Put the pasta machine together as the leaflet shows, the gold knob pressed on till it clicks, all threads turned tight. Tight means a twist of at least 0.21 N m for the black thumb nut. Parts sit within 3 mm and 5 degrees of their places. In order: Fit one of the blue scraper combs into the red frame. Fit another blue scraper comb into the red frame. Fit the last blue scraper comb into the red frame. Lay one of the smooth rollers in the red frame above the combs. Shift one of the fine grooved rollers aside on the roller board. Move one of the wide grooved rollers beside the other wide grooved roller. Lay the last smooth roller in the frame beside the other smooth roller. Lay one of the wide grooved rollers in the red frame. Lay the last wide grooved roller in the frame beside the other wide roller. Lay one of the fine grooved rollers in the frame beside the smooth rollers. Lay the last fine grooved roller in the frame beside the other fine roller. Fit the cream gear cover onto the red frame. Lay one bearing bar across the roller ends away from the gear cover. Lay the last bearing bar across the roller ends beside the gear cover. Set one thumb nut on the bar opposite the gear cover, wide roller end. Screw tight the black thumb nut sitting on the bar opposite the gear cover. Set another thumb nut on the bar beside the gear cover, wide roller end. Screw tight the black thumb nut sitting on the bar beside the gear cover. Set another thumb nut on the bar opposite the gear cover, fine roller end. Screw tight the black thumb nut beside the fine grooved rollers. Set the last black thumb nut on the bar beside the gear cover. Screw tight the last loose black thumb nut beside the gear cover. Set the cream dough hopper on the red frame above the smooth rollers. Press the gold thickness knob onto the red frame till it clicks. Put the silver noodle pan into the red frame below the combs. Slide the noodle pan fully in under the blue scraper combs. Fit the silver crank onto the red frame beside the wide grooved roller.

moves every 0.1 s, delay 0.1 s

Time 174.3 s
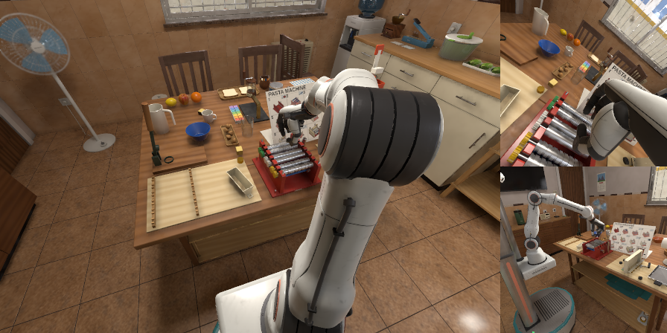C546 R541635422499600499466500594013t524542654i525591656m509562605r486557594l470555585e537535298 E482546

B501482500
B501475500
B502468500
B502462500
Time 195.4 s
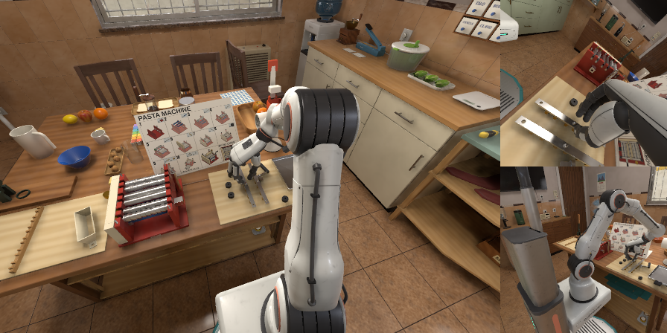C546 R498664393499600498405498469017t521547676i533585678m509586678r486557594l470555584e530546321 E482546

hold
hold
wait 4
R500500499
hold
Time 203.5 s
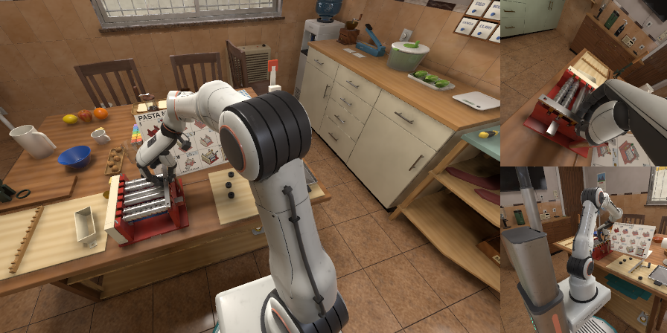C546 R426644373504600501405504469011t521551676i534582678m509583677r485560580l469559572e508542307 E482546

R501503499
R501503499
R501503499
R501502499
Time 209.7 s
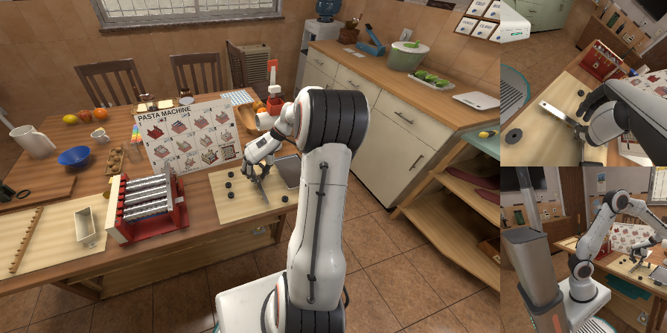C546 R512664395500600499405500469018t521547677i534586678m509586678r486557594l470555585e535547322 E482546

R498510501
R499512501501500501500
R500512500
R500511499
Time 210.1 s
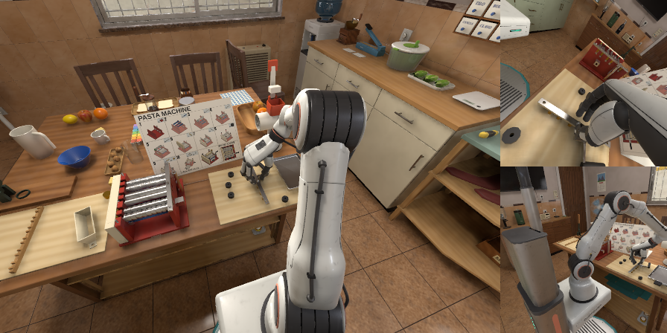C546 R511669396499600499405499469018t521547677i534586678m509586678r486557594l470555585e535549325 E482546

R500509499
R500505499
hold
hold
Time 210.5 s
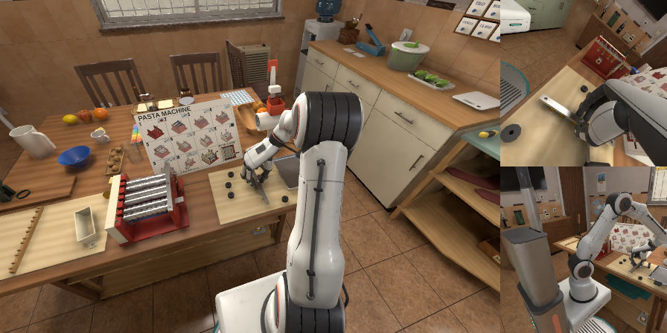C546 R511672396499600499405499469018t521547677i534586678m509586678r486557594l470555585e535550326 E482546

Rt500503500i500497500m500497500
Rt500506500i500495500m500495500
Rt500503500i500495500
Ri500499500m500499500
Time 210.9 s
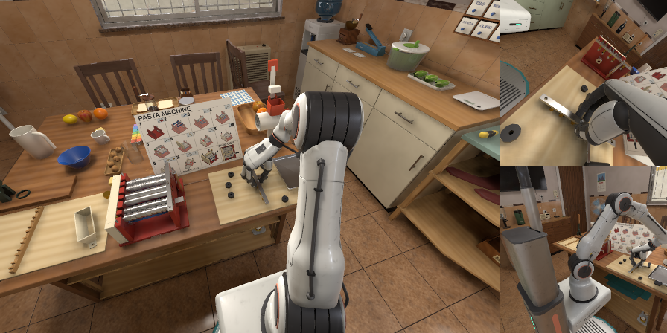C546 R511672396499600499405499469013t521549677i534583679m509583678r486557594l470555585e535550326 E482546

Rt501509497i499496498m500497498r500500498l500501499
Rt502517494i498493497m500494496r500500496l501500496
Rt502522493i498490497m500491496r500500496l501501496
Rt502520493i498490497r500500496l501501496
Rr500500496l501501496
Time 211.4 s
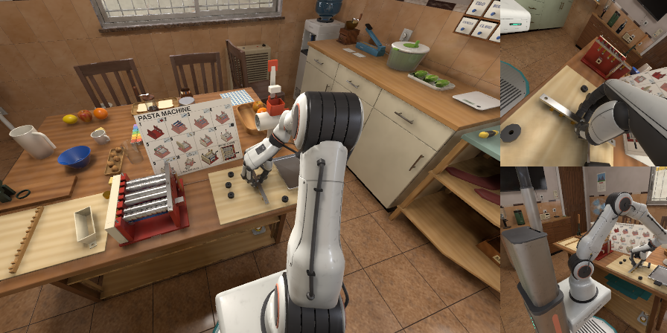C546 R511672396499600499405499469011t521551676i534583678m509583678r486557589l470556580e535550326 E482546

Rr500501496
Ri498490496m499490496r500501496l500501497
R501497499r500501496l500501497
R501489499
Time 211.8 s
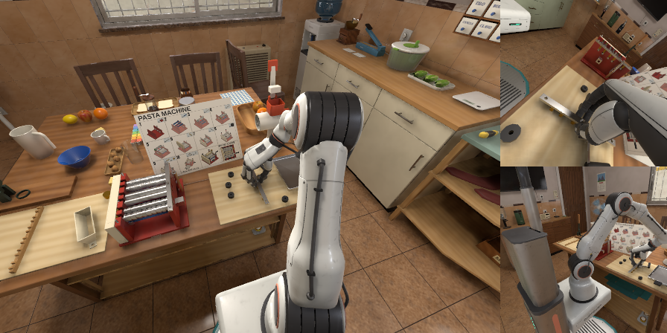C546 R511672396499600499405499469011t521551676i534583678m509583678r486558584l470558576e535550326 E482546

R499480499t502519494r500501496l500501497
R493474497
R484471495
R472471491m499491496r499502498l500501499
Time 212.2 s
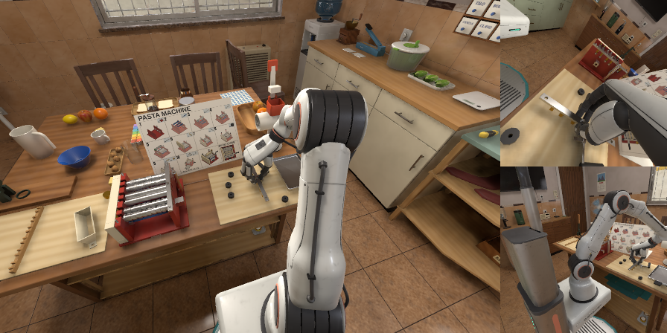C546 R509663395499600500405499469011t521551676i533583678m509583678r486558581l469559573e533546320 E482546

R463472488
R457471487499499500500
R456470486
R458471486
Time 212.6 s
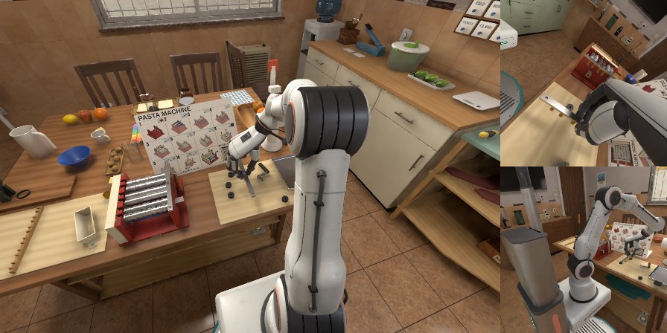C546 R492651391500600499405500469011t521551676i533583678m509583678r486560580l469560572e528541312 E482546

R459472486
R458472486
R457472487
R456475486
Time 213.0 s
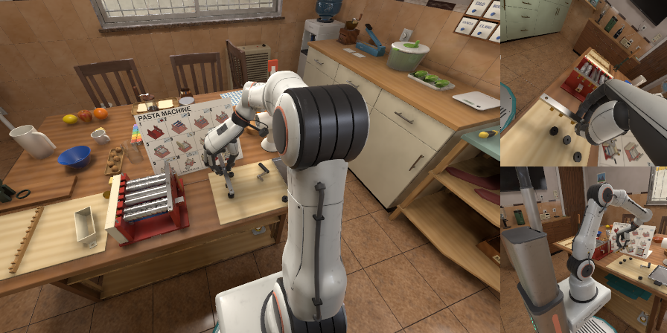C546 R471637384501600499405500468011t521551676i533583678m509583678r486560580l469560572e523538305 E482546

R455480486
R453487485500499501500
R451492485
R451496485
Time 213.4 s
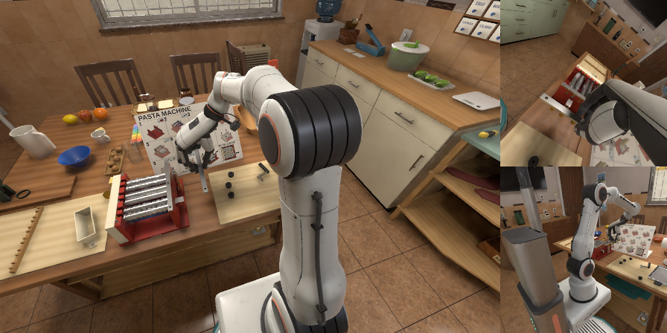C546 R452632379501600499405501468011t521551676i533583678m509583678r486560580l469560572e518538303 E482546

R451498484
R451500484
R452502485
R451502485
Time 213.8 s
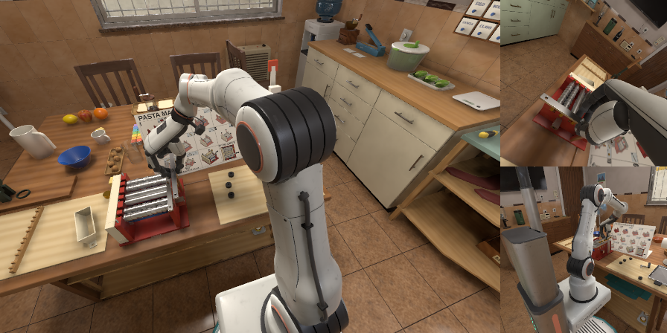C546 R430632372502600498405501467011t521551676i533583678m509583678r486560580l469560572e510540304 E482546

R452502485
R452502485500499502500
R451503484
R451503485
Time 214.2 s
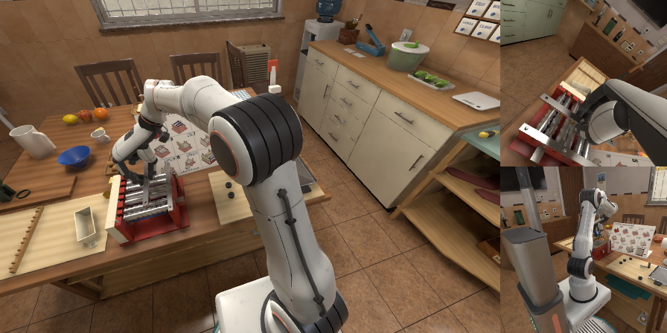C546 R408633365502600498406501467011t521551676i533583678m509583678r486560580l469560572e501544306 E482546

R454502486
R464501489
R476501492
R489500496
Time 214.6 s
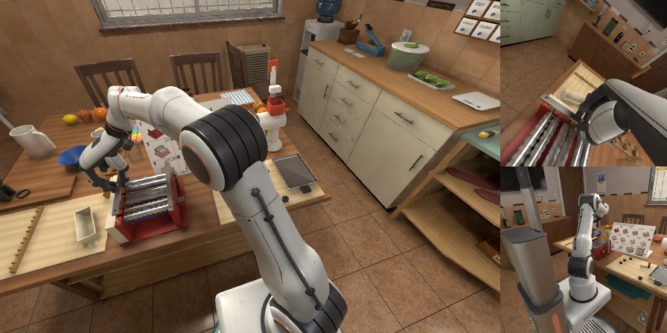C546 R390634360502600498406501466011t521551676i533583678m509583678r486560580l469560572e492549308 E482546

hold
hold
hold
hold
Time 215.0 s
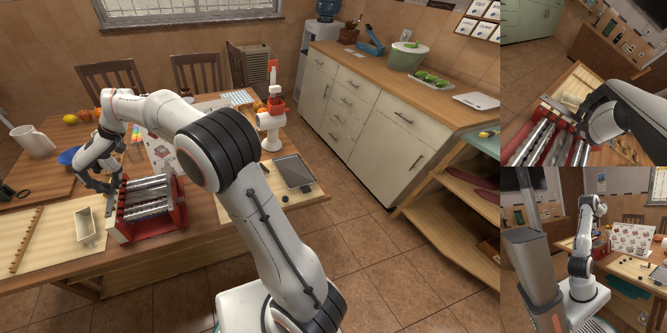C546 R388635359501600498406500467011t521551676i533583678m509583678r486560580l469560572e492549308 E482546

R501498500500500501500
hold
hold
hold
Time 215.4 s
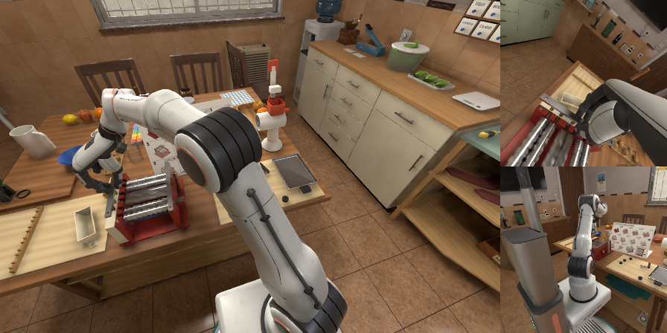C546 R388635359500600498406499467011t521551676i533583678m509583678r486560580l469560572e492549308 E482546

hold
hold
R502498500
Rt501519494i499491497m499490495r500501500
R502498500
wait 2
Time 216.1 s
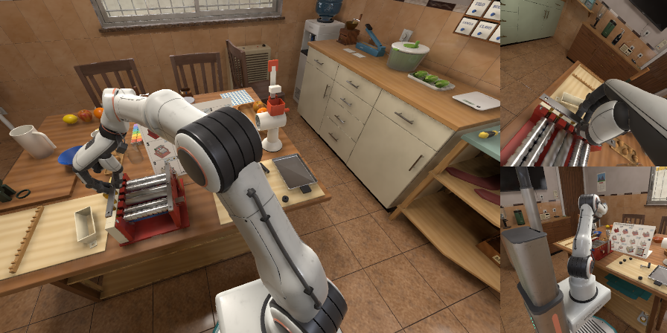C546 R388634360500600498406499467011t521551677i534583678m508582677r486561580l469560572e492549308 E482546

R503506500500500501500
R503514501500500502500
R503517500
R502515499
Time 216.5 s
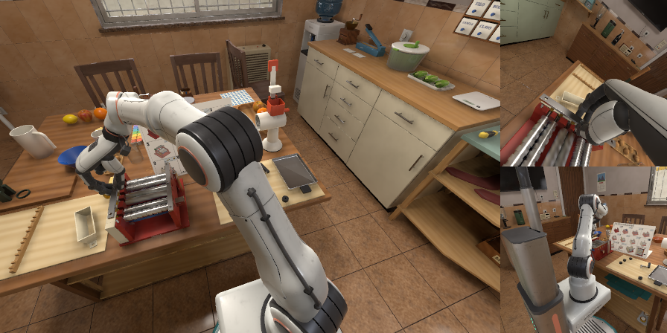C546 R389640360498600498406498467011t521551677i534583678m508582677r486561580l469560572e492549309 E482546

R501508499
hold
hold
hold
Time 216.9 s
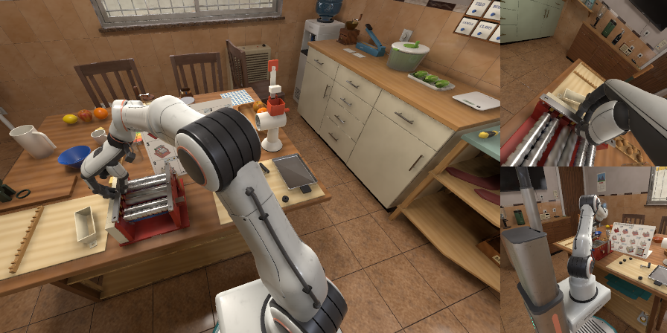C546 R389642360498600498406498467011t521551677i534583678m508582677r486561580l469560572e492549309 E482546

hold
R501500499
R502502499
R502503499
R501503500
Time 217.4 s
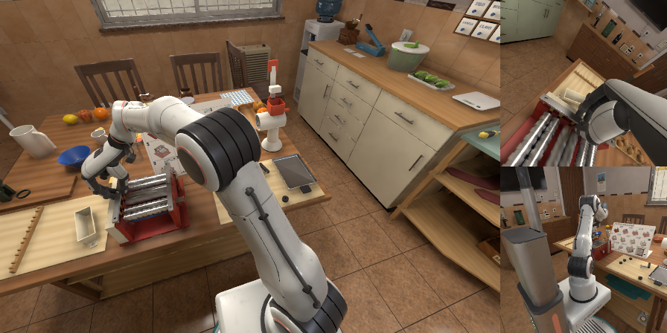C546 R389644360498600498406498467011t521551677i534583678m508582677r486561580l469560572e492550309 E482546

R501503500
R501503500
R501503499
R501503499
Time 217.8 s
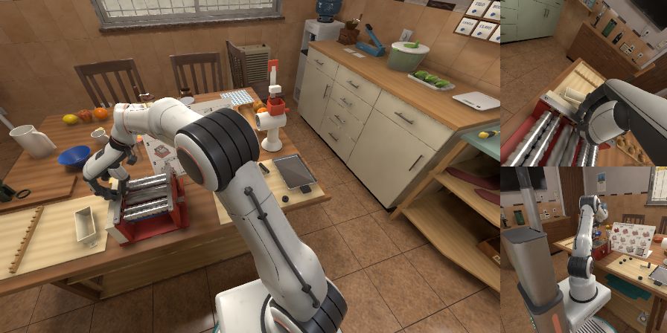C546 R389646360498600498406498467011t521551677i534582678m508582677r486561580l469560572e491550309 E482546

R502502499
R502503500500501500500
R501498499500500500500
hold
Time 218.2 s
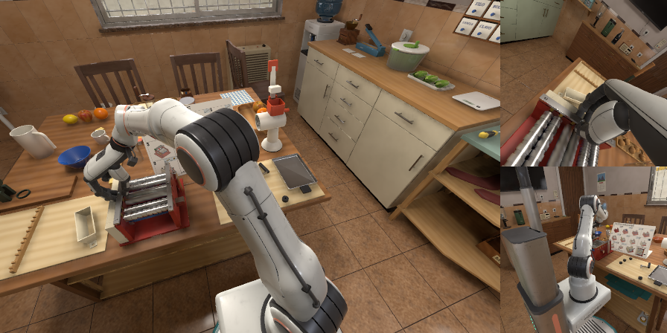C546 R389646360498600498406497467011t521551677i534582678m508582677r486561580l469560572e491550310 E482546

hold
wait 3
R502499500t501511497i499495499m500495498
Rt500501500i500499500m500499500
Rt500499500i500501500m500501500
